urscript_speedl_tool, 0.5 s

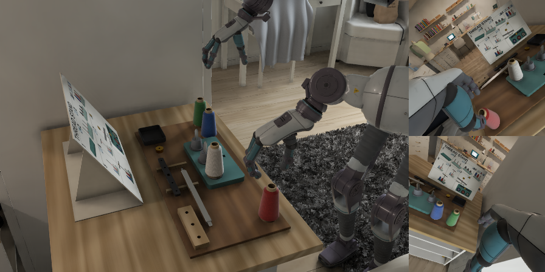R 81 603 1444, -1 100 -1, -98 -1 -21, 119, tips 21 -14 152, 30 130 154, 6 130 155. L 166 634 833, 0 100 0, 97 0 25, 56, tips 21 -20 153, 33 -96 155, 9 -97 155. Camera 807, 0 54 84, 100 0 0

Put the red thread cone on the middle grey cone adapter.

speedl(in_tool([0.000, 0.000, 0.000, 0.00, 0.00, 0.00]), a=5) # right
rq_move(0) # right
set_thumb([0.000, 0.000, 0.000]) # right
set_index([0.000, 0.000, 0.000]) # right
set_middle([0.000, 0.000, 0.000]) # right
speedl(in_tool([-0.021, 0.012, 0.034, 0.00, 0.01, -0.05]), a=5) # left
rq_move(135) # left
set_thumb([0.000, 0.000, 0.000]) # left
set_index([0.000, 0.000, 0.000]) # left
set_middle([0.000, 0.000, 0.000]) # left
